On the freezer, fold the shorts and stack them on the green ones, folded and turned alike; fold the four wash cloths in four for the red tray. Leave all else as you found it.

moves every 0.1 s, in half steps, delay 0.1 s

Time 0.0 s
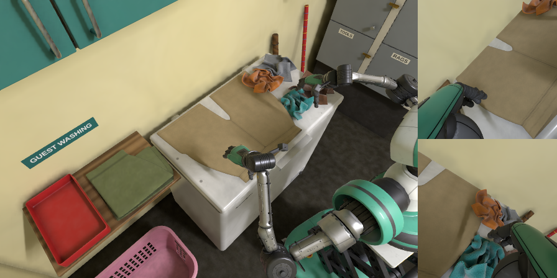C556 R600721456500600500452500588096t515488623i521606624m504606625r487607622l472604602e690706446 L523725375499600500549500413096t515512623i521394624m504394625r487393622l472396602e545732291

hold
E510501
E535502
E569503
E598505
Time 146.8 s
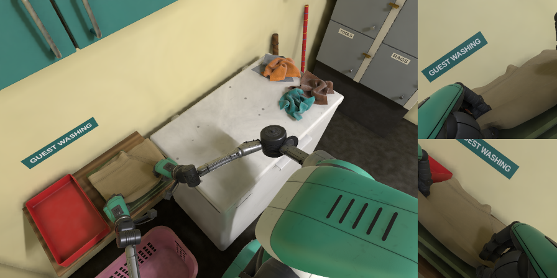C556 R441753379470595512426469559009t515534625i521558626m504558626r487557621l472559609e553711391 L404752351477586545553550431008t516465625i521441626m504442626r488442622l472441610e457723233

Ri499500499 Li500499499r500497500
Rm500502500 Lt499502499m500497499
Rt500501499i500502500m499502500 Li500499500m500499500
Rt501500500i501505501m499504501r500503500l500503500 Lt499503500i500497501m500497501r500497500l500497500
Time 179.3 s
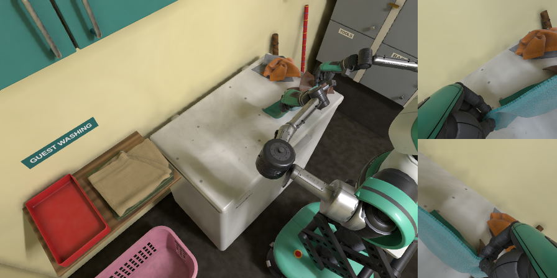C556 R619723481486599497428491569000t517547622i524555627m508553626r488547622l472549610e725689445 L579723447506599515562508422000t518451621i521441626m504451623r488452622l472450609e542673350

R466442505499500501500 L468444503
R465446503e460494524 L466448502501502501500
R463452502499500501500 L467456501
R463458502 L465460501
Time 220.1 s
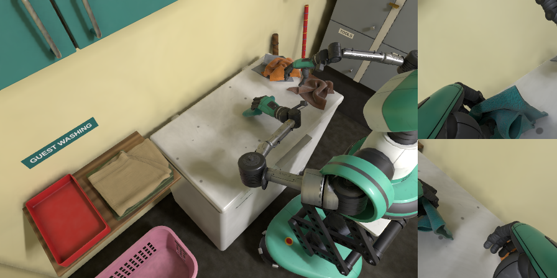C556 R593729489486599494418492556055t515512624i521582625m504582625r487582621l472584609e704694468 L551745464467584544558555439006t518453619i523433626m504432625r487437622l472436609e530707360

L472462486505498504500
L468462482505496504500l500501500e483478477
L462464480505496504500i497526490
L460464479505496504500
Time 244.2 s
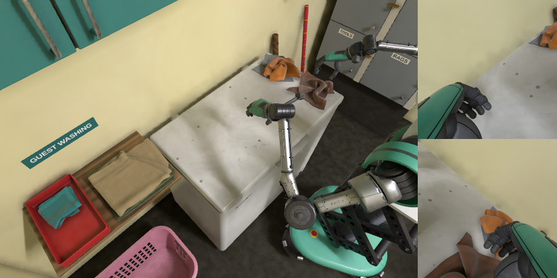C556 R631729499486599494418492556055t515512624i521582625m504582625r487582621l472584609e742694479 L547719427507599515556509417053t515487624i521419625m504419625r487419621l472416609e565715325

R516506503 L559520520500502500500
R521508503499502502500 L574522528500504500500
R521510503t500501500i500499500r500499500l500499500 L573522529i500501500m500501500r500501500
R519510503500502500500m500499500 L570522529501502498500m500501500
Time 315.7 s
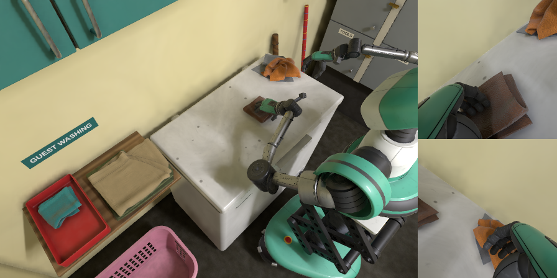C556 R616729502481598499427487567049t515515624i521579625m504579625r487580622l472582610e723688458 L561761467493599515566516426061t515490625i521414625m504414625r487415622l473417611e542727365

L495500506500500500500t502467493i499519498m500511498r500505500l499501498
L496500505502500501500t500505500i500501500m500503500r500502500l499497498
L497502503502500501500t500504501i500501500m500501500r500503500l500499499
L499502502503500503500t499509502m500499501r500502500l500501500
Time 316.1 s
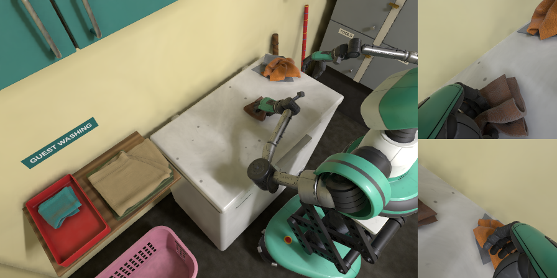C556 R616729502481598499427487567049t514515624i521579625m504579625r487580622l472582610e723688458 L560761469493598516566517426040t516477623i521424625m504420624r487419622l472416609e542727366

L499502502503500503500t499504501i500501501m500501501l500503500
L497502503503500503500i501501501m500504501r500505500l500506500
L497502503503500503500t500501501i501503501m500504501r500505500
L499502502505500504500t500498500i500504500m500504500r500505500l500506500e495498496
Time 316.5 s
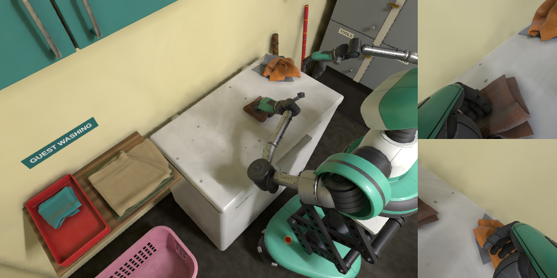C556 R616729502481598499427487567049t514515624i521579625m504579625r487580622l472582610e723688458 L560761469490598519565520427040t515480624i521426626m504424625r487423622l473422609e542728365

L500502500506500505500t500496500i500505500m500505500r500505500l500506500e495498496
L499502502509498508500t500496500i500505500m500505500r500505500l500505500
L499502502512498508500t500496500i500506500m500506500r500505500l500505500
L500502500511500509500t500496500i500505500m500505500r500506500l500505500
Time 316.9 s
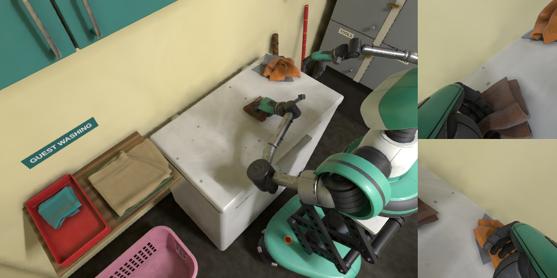C556 R616729502481598499427487567049t515515624i521579625m504579625r487580622l472582610e723688458 L559761470485596525565528429031t515476624i521432626m504429625r487429622l472428609e542728364

L501504498509500508500t500496500i500506500m500505500r500506500l500505500
L501504498511500509500t500495500m500505500r500506500l500505500
L500504497511498509500t500495500i500506499m500505500r500506500l500505500
L500506497512498511500t500495500m500506500r500506500l500505500
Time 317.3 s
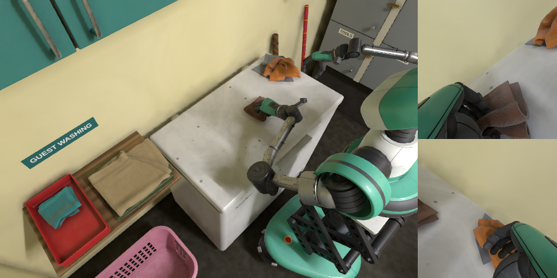C556 R616729502481598499427487567049t514515624i521579625m504579625r487580622l472582610e723688458 L559761470479592532562538432022t515472625i521436626m504434626r487436622l472435609e542729363

L501506498512498511500t500495500i500506500m500506500r500506500l500505500
L501506498509500508500t500494500i500505500m500506500l500504500
L500506500506500505500t500494499m500506499
Lt501485495i499510496m500506497r500507499l500506500
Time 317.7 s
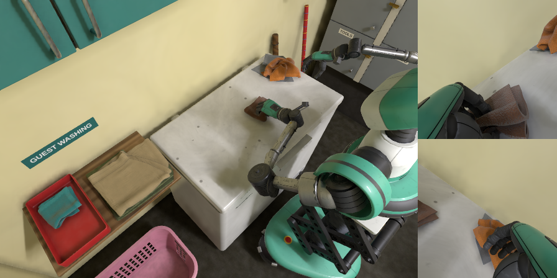C556 R616729502481598499427487567049t514515624i521579625m504579625r487580622l472582610e723688458 L559761470473588538560546435016t515470625i521439627m504438627r487441622l472440609e543730362

Lt503471489i499518493m500510495r500507499l500506500
Lt504466485i499520492m500511495
Lt505464483i499521491m501512495
Lt506459478i498524489m501513494r501508497
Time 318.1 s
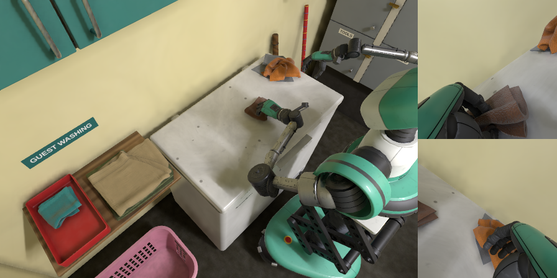C556 R616729502481598499427487567049t514515624i521579625m504579625r487580622l472582610e723688458 L559761470473588538560547435009t516466624i524443625m504440625r487444622l472446609e543731362

Lt505459477
Lt504458476m500513494
Li497525488r501506497l500501500
Lm501514494
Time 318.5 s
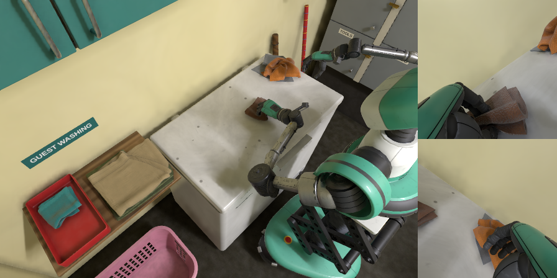C556 R616729502481598499427487567049t514515624i521579625m504579625r487580622l472582610e723688458 L559761470473588538560547435008t515464624i521442626m504441625r487447621l472446609e543731362

Li498526488
Lr501505498l500501500
L500496500500500500500t506458476
L500486500502500501500
L497476500503500503500i497526488m500514494e492490501
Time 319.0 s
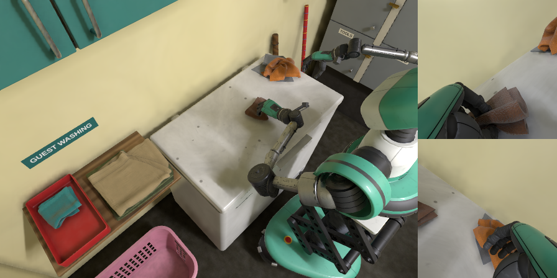C556 R616729502481598499427487567049t514515624i521579625m504579625r487580622l472582610e723688458 L559760470472588539560547435008t516465624i522443626m504441625r487448621l472447609e542730362

L496470499e490486502
L497466497502500501500l500501500e490488502
L495464496502500501500t506457476i497527487m501515493e492490501
L490462494502498501500e490490496
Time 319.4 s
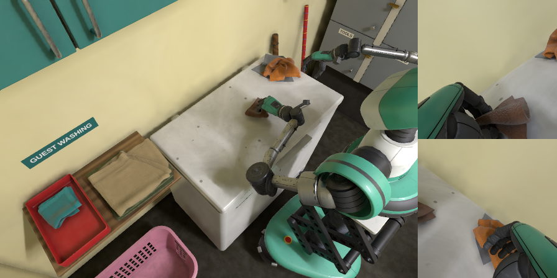C556 R616729502481598499427487567049t514515624i521579625m504579625r487580622l472582610e723688458 L558753470471587540559549436007t515465624i522443626m503442626r488449621l472448609e540728362

L484458491503498503500e487486494
L476454485502498501500l500501500e479484487
L467448477502498501500e473482479
L457446470502496501500e470480471
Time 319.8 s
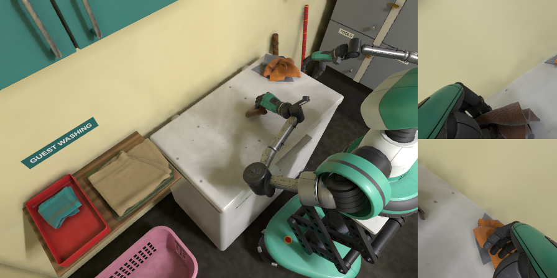C556 R616729502481598499427487567049t514515624i521579625m504579625r487580622l472582610e723688458 L553743466469586541559551438007t515465624i522443626m502442626r488449621l472449609e536725359

L448446465502496501500e468476464
L445448463502496501500e467474458
L442450460502496501500
L439456460502496501500
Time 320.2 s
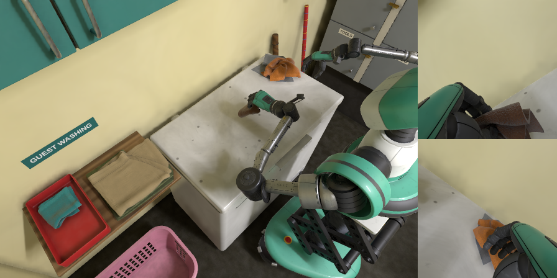C556 R616729502481598499427487567049t514515624i521579625m504579625r487580622l472582610e723688458 L541732458468585541560552440007t515465624i522443626m502442626r488449621l472449609e529719350

L441464462502496501500
L441472462500496500500t507457476
L441476462500496500500m503515493e479476448
L441478462500496500500e482474447
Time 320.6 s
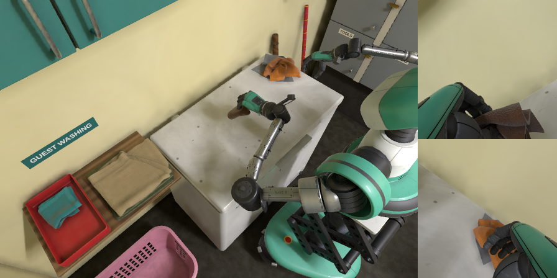C556 R615729502481598499427487567049t514515624i521579625m504579625r487580622l472582610e723688458 L528725450466585541562553442007t515464624i522443626m502442626r488449621l472449609e525715339

L439480460502496501500i497528487e486474446
L435482459502496501500r501504498
L435482459500496500500
L433482458500496500500t506456475
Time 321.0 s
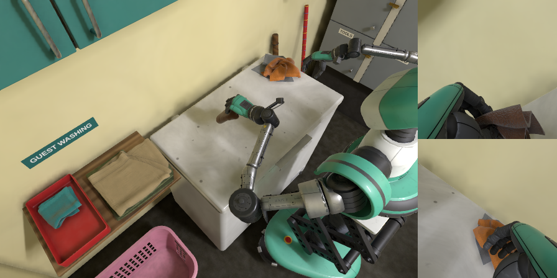C556 R615729502481598499427487567049t514515624i521579625m504579625r487580622l472582610e723688458 L515721441465584541563553443007t515465624i522443627m503442626r488449621l472449609e522709327

L430484455500496500500m502516493
L426484454500496500500l501501500
L426486454500496500500
L424486453500496500500i496528486m501516492e503464447
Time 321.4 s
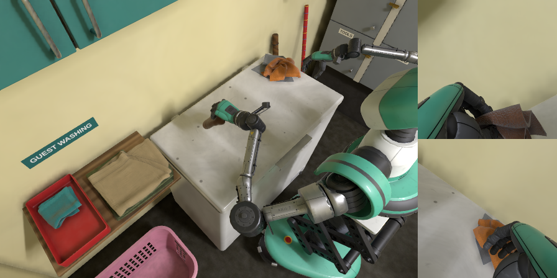C556 R615729502481598499427487567049t515515624i521579625m504579625r487580622l472582610e723688458 L499718431464584540564553445007t515465624i522443627m504442627r488449621l473450609e522704314

L420488452500496500500t506455475
L419488450500496500500
L417492449500494500500
L416492448
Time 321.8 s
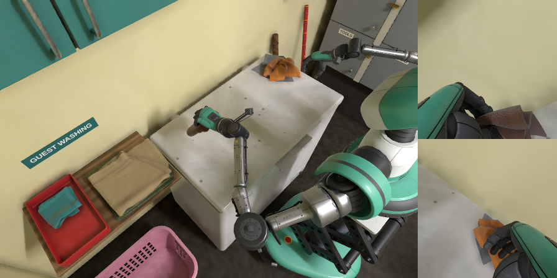C556 R615729502481598499427487567049t514515624i521579625m504579625r487580622l472582610e723688458 L482715421463584539566553447007t515465624i523443627m504442627r488449621l473450609e524697304

L414492446500496500500
L411494447499496502500
L411496447499494502500
L438498462500496500500
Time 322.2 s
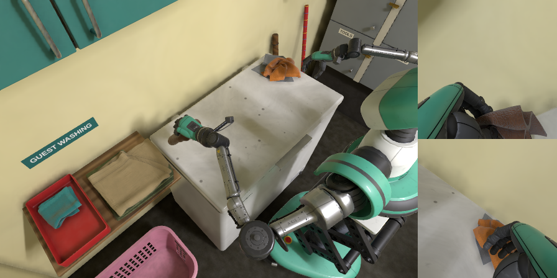C556 R615729502481598499427487567049t515515624i521579625m504579625r487580622l472582610e723688458 L465714411462585537567553448007t515465624i523443627m504442627r488449621l473450609e525694299

L473498482
hold
hold
hold
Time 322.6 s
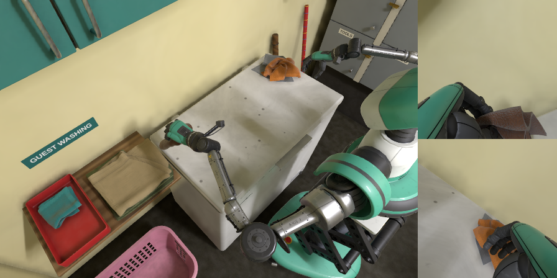C556 R616729502481598499427487567049t514515624i521579625m504579625r487580622l472582610e723688458 L460714407462585537568553449007t515465624i523443627m504442627r488449621l473450609e526693297

hold
L500500500
B500504499
B499509498
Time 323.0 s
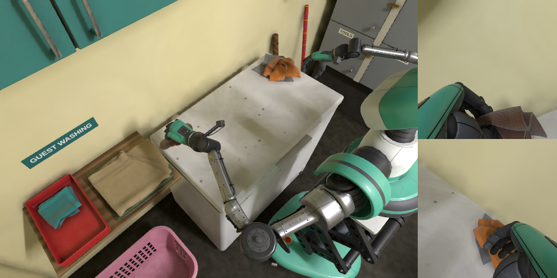C556 R615729502481598499427487567049t514515624i521579625m504579625r487580622l472582610e722688458 L459714407461585537568553449007t515465624i523443627m504442627r488449621l473450609e526693297

B499516496
B498523495
B497530493
B497535492
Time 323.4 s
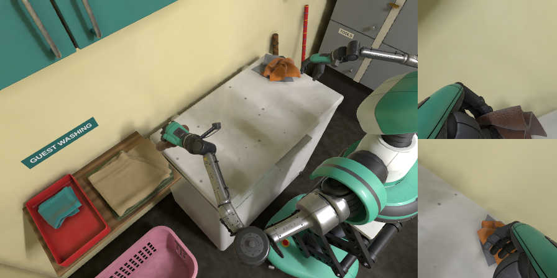C556 R612729497481598499428487568049t514515624i521579625m504579625r487580622l472582610e719688453 L455714404462585537567553448007t515465624i523443627m504442627r488449621l473450609e521693294

B497540491
B497545490
B496549489
B496552488
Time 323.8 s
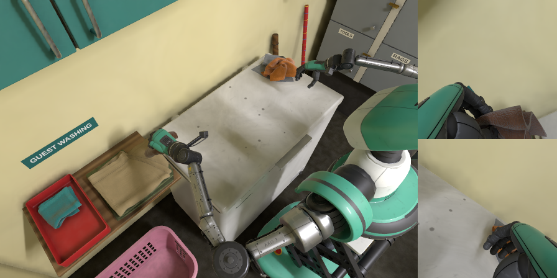C556 R602729483481598500430487570049t514515624i521579625m504579625r487580622l472582610e707688434 L442714395463585538566553446007t515465624i523443627m504442627r488449621l473450609e503693283

B496555487
B496557487
B495558487
B495559487
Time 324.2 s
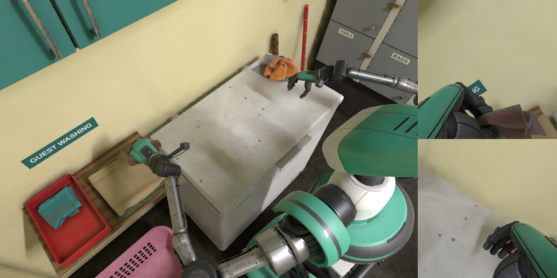C556 R589729467481598500433487573049t514515624i521579625m504579625r487580622l472582610e692688414 L426714385465585540563553444007t515465624i523443627m504442627r488449621l473450609e483693271

B495559486
B496557486
B496555487
B496552488
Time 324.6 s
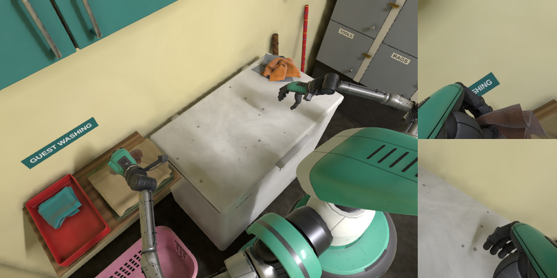C556 R576729451481598501436487575049t514515624i521579625m504579625r487580622l472582610e677688394 L409714376466585541561553441007t515465625i523443627m504442627r488449621l473450609e462693260

B496549489
B496545490
Lt506455474 B497540491
B497535492
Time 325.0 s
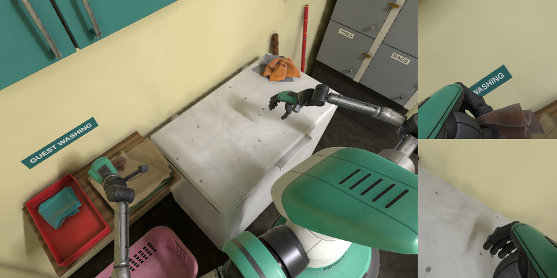C556 R565728439482598502438487577049t515515624i521579625m504579625r487580622l472582610e664688379 L396714369468585542559553439007t516465625i523443627m504442627r488450621l473450609e445693251

B498529493
B498523495
B499516496
B499510498
